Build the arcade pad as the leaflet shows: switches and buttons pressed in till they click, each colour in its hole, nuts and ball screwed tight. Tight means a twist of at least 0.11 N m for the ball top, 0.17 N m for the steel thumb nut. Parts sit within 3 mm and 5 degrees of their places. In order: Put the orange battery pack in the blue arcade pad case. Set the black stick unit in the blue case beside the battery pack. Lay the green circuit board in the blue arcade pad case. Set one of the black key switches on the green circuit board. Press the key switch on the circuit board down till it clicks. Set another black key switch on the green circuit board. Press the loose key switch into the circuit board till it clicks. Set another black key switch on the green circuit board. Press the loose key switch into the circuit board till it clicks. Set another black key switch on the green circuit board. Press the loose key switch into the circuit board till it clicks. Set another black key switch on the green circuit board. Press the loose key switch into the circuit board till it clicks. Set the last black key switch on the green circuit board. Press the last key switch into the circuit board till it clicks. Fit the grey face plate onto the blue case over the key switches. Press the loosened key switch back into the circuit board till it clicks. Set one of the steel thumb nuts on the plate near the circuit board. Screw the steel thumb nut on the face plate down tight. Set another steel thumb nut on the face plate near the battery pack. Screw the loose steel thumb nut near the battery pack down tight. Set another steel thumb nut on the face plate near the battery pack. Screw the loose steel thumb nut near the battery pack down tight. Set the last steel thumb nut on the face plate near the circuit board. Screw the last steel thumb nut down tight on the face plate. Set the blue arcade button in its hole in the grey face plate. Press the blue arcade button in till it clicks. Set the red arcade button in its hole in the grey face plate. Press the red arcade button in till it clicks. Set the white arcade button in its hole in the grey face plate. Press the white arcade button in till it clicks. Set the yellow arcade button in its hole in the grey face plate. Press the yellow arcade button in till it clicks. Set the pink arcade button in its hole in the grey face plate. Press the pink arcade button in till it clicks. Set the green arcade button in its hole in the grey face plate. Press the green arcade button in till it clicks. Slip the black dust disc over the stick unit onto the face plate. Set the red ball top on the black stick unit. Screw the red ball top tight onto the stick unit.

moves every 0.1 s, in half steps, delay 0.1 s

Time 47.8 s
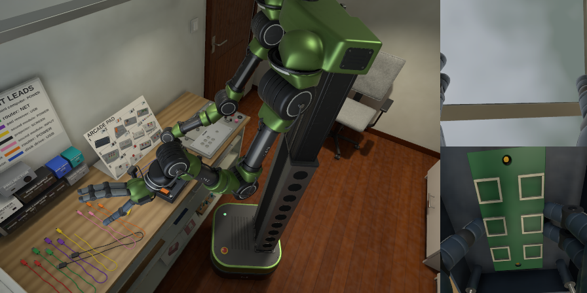C546 R461789484500600500411500547055t500464645i512536647m488536647e517686506 L425655339411513455511599506126t500575645i512426647m488426647e528690391

R502506501
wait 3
R502500501t500509499i500493499m500493499
R502498501t500503500i500498500m500497500
Rt500499500i500501500m500501500
R502494501t500498500i500502500m500502500
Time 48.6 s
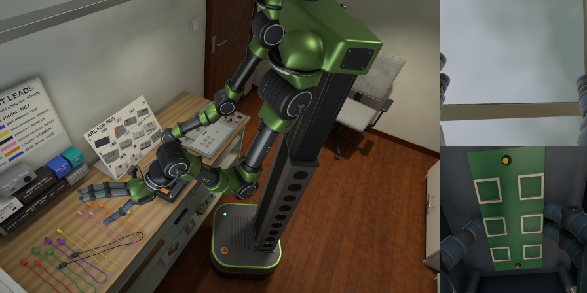C546 R461790484500600500412500547056t500463646i512536647m488536647e516685505 L425655339411513455511599506126t500575645i512426647m488426647e528690391

R502484501t500497500i500504500m500503500
R502472501t500497500m500503500
R502462501
R504462502t500498500
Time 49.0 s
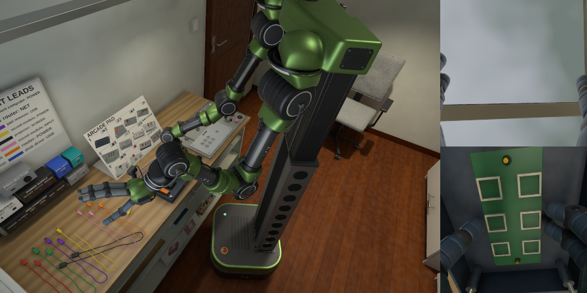C546 R460787484500600500412500547063t500460646i512540647m488539647e517686506 L425655339411513455511599506126t500575645i512426647m488426647e528690391

R504472502
hold
hold
hold
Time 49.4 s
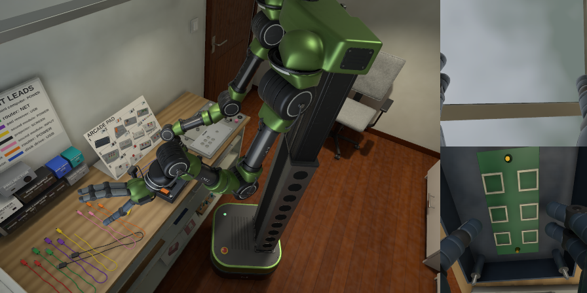C546 R461783484500600500412500547064t500459646i512540647m488540647e521687506 L425655339411513455511599506126t500575645i512426647m488426647e528690391

hold
R502498501
R502494501t500504500i500496500m500496500
R503476504500502500500t500512500i500488500m500488500
R504456511500508500500t500512500i500488500m500488500
R512446541500532500500t500512500i500488500m500488500
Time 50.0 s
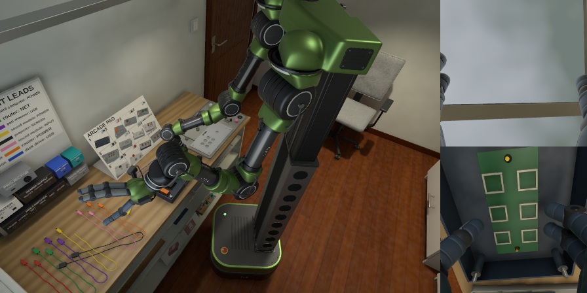C546 R461782484500600500412500547057t500462646i512537647m488536647e521688506 L425655339411513455511599506126t500575645i512426647m488426647e528690391

R521446576500560500500t500502500i500498500m500499500
R535466614500590500500t500505499i500496499m500496499
R541484637500610500500t500502500i500498500m500498500
R546500650500622500500t500505499i500496499m500495499
